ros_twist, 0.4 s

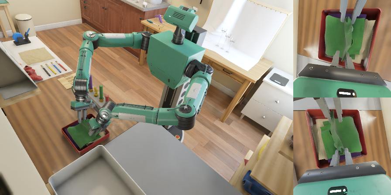R 732 -66 866, 30 38 -87, 95 -1 32, 18. L 730 46 864, 32 -26 -91, -94 0 -33, 18. Base. Camera 1021 609 1727, -58 -46 -67, -71 69 14

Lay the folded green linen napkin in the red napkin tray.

right_twist: {linear: {x: -0.037, y: 0.001, z: 0.050}, angular: {x: 0.00, y: 0.00, z: 0.00}}
right_gripper: {position: 0.018}
left_twist: {linear: {x: -0.034, y: -0.002, z: 0.051}, angular: {x: 0.00, y: 0.00, z: 0.00}}
left_gripper: {position: 0.018}
cmd_vel: {linear: {x: 0.000, y: 0.000}, angular: {z: 0.000}}
